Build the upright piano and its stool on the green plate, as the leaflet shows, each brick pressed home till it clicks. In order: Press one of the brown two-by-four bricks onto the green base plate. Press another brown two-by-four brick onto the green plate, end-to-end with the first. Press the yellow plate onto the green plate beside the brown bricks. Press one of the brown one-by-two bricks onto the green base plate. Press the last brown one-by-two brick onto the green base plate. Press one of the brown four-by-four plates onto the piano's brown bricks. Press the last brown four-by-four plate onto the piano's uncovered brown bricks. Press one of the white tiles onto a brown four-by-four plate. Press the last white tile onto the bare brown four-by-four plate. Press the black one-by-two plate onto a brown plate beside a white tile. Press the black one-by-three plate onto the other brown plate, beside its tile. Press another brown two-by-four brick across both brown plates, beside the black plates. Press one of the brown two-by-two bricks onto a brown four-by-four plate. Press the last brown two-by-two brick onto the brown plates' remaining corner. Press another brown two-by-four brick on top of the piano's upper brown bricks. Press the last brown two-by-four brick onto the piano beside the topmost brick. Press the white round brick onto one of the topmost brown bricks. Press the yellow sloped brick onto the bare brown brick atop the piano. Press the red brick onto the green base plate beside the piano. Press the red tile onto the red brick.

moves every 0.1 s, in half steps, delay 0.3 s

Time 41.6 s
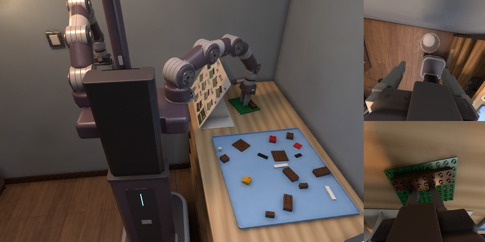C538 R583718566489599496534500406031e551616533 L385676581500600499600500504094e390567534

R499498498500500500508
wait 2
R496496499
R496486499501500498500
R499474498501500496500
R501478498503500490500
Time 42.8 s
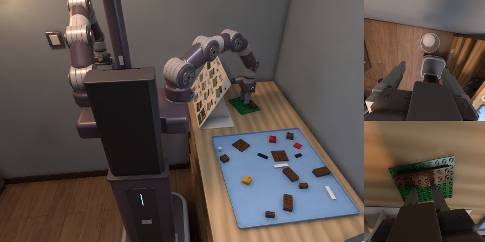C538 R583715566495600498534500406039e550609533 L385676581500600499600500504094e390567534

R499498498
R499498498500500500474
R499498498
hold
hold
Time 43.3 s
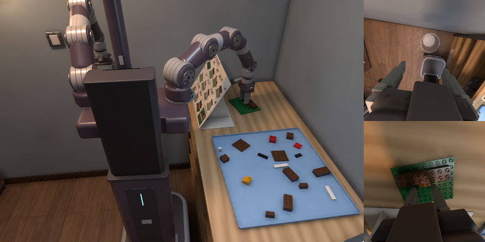C538 R583715567499600500534500406039e549607533 L385676581500600499600500504094e390567534

hold
R499504498
R499512498
R499518498
R499516498
R499514498
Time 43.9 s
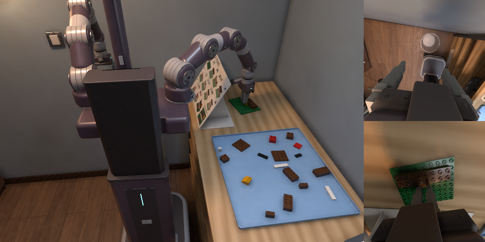C538 R583716566499600500534500406013e549607533 L385676581500600499600500504094e390567534

hold
hold
hold
R499504498
R499494496
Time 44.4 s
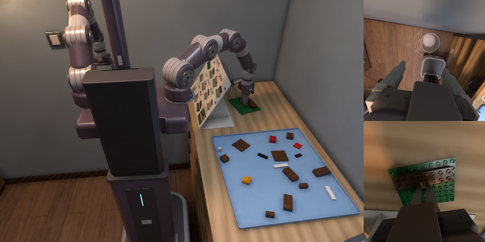C538 R584717567500600500534500406013e549610534 L385676581500600499600500504094e390567534

R502480480500500500500
R506466456501502498500
R511466426
R517474403501502498509
R522482392501504498500
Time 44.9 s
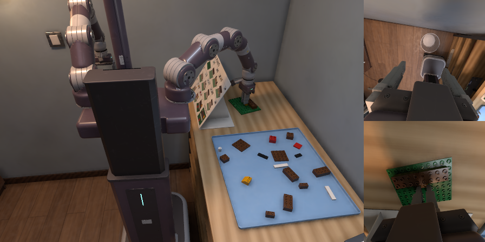C538 R584715564500600500534500406013e549607533 L385676581500600499600500504094e390568534

R521486390499504498515
R520488391499504498500
R520490391499504498500e527476441 Le500502500
R521492390499504498500
R521492390499504498500
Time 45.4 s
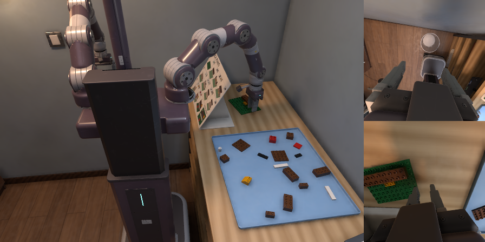C538 R590710537502600501531500405030e554595518 L385676581500600499600500504094e390567534

R521494390499504498500
R521494390499506498500
R521494390499506498500
R521494390499504498500
R522496392499504496500
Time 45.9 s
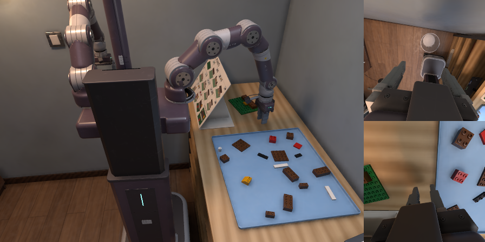C538 R596708508504600501528500404030e560590500 L385676581500600499600500504094e390568534

R523496390499506496500
R523496388499506496500
R523496388
R523498390499504498500
R521498390499506496500
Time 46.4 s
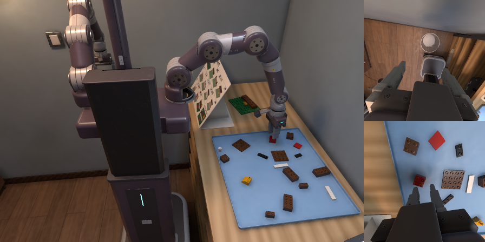C538 R602707478507600501523500403030e563590480 L385676581500600499600500504094e390568534

R521500390
R523500390501504498500
R523500390501504498500
R522502392499504496500
R520502402
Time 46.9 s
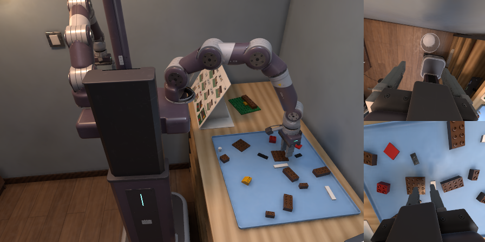C538 R609708449509600502519500402030e562595461 L385676581500600499600500504094e390568534

R519504410499504498500
R514506427
R509508444499502498500
R507510462
R504510478
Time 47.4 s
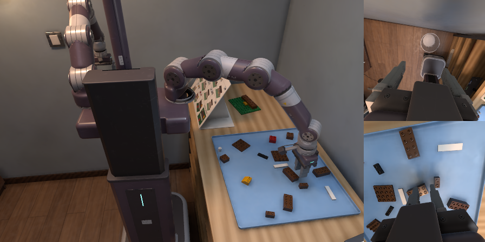C538 R614709422511599502516501401030e561606446 L385676581500600499600500504094e390568534

R502506492
R501500498
hold
hold
hold
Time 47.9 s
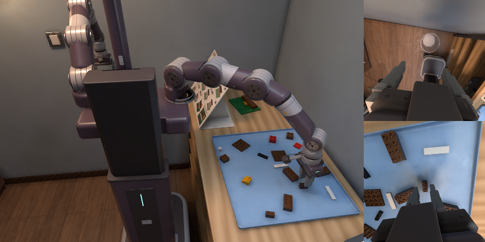C538 R616711415511599502515500401030e560614441 L385676581500600499600500504094e390568534

hold
hold
R499498502
hold
hold
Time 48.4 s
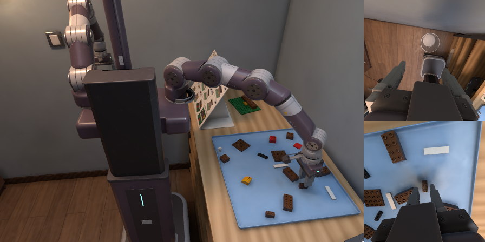C538 R616711415512599502515500401030e560614441 L385676581500600499600500504094e390568534

hold
R498502499500506500500
R501506498500514500500
R501512498500516500500
R500518500500514500500
R500526500
R498526499501504498500
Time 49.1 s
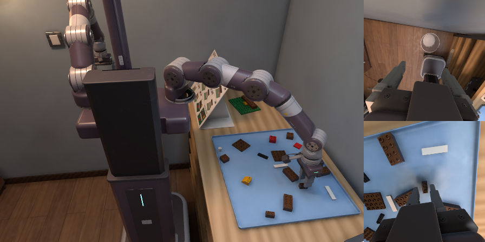C538 R617713415511599501509500400030e561615442 L385676581500600499600500504094e390568534

R498518501
hold
hold
R498496499500498500470
R498498499
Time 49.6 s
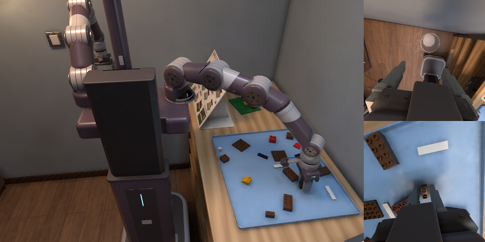C538 R617719415512599501503500400030e561620442 L385676581500600499600500504094e390568534

hold
hold
hold
hold
R497476503498494501500
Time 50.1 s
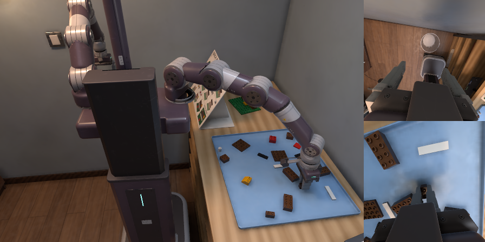C538 R617718415512599501504500400015e561620441 L385676581500600499600500504094e390568534

R495454509498486501500
R493444523498476501500
R491446539495468503500
R487456553495464503500
R487466561497462503500
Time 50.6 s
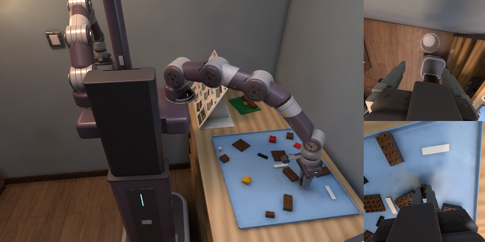C538 R616713416512599500511499401015e561615442 L385676581500600499600500504094e390568534

R486474563497460503500
R486480563497460503500
R485486560497462503500
R486488558497462503500
R486490558497462503500
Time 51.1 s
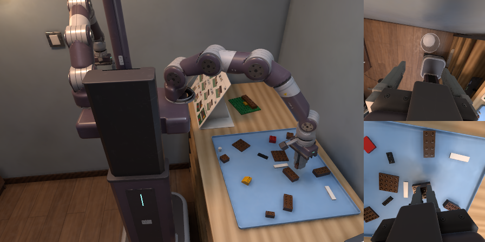C538 R613703431510600499545495411015e561600450 L385676581500600499600500504094e390568534

R488492559497462503500
R487494554499462504500
R487494553499462504500
R488494551497464503500
R488496551497462503500
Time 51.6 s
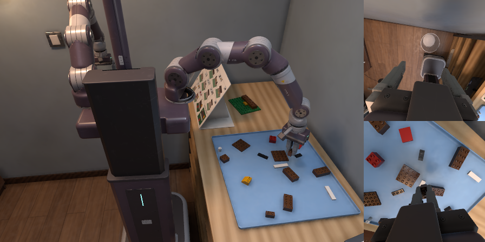C538 R610701447507600499574494433015e561592460 L385676581500600499600500504094e390568534

R488496551499462504500
R488496549499462504500
R489496547499462504500
R489498547499462502500
R489498545499462502500
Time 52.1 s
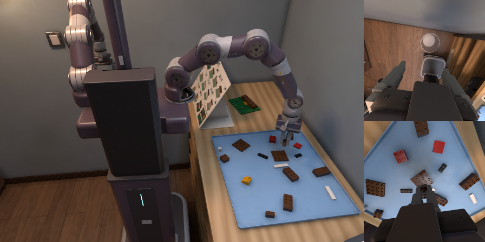C538 R607700461504600498593496463015e561589468 L385676581500600499600500504094e390568534

R489498545499462504500
R489498545499464504500
R489498545499464502500
R489498545501462502500
R489498545501462504500
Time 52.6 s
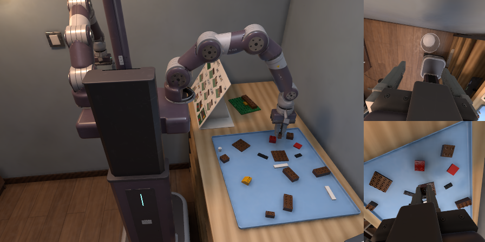C538 R605700474502600498600498499015e561587476 L385676581500600499600500504094e390568534

R488500542501462504500
R489500545501462502500
R489500545501462502500
R489500545501462504500
R487500544501462504500
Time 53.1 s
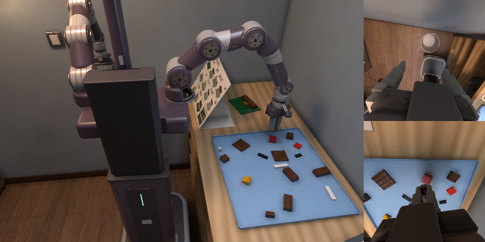C538 R602700487499600497594502535015e561587484 L385676581500600499600500504094e390568534

R489500545501464502500
R489500547501462502500
R489500547501462502500
R488500549501462502500
R488502549503464505500
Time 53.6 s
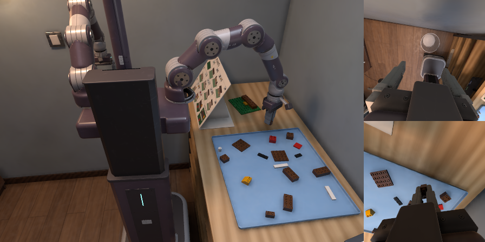C538 R599701500497600497575504566015e561587493 L385676581500600499600500504094e390568534

R488502549503464505500
R488502551503462503500
R487502553503462503500
R487502554503462503500
R486504556503462503500
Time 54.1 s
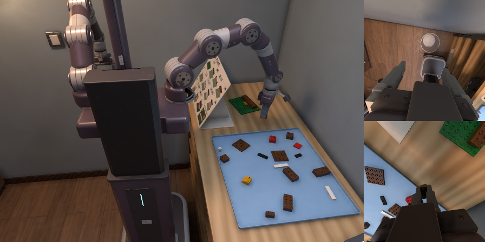C538 R597702514494600496547506588015e560589501 L385676581500600499600500504094e390568534

R486504556503462505500
R486506558503462505500
R487504561505464504500
R486506563505464504500
R486508563505464504500
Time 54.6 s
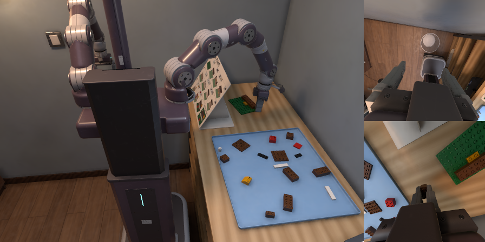C538 R593703530492600495511506599015e558592511 L385676581500600499600500504094e390568534

R486508558503466503500
R488506549503472503500
R492504529504484501500
hold
hold
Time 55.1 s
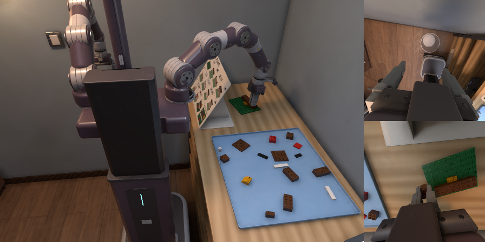C538 R590706546490599495478503597015e555599521 L385676581500600499600500504094e390568534

R499496496500500500500
R499498498
R498500501
R497502512502494501500
R495504519502488501500
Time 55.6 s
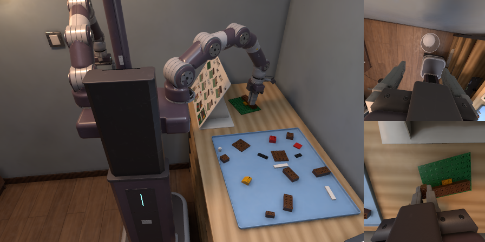C538 R589706549489599496473501596015e555600523 L385676581500600499600500504094e390568534

R495508517502488501500
R495512511502492501500
R496510505
R498508499500500500500
R499504498
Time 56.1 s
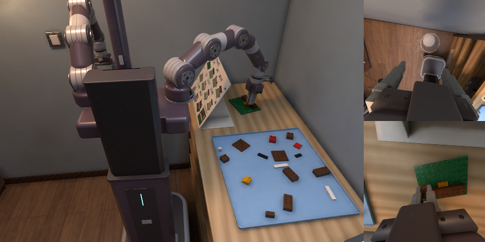C538 R588709553489599496466500594015e555603525 L385676581500600499600500504094e390568534

hold
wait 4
R499496496
hold
hold
hold
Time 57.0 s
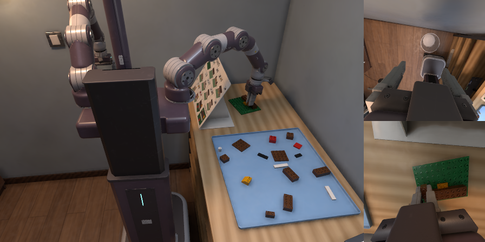C538 R588710553489599496466500594015e555605526 L385676581500600499600500504094e390568534

R497512497
R497524497
R499524498
R501520498
R499514498
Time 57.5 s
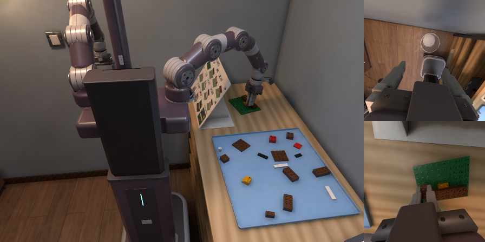C538 R588711553489599495466500594015e555606526 L385676581500600499600500504094e390568534

R499510498
R499510498
R499512498
R497510497
hold
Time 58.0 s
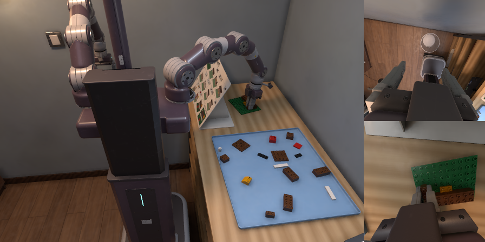C538 R588717553489599496466500594015e556610526 L385676581500600499600500504094e390568534

hold
R497502497
R499498498500500500510
R499498498500500500509
hold
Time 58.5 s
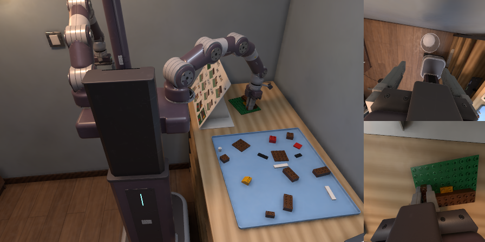C538 R589718553489599496466500594015e556611526 L385676581500600499600500504094e390568534

R497496497
R497492497
R498474493500502500500
R498456485500508500500
R498454470499520498500
